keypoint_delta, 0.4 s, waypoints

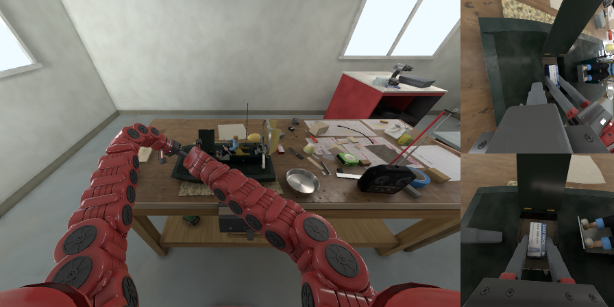R -133 584 599, 2 74 67, 100 -1 -1, 34. L -208 557 594, 57 78 26, 81 -58 -4, 0. Camera 614, 0 66 75, 100 0 0

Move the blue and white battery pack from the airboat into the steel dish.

R500495502533500498465501499 L505509502501500497501500497
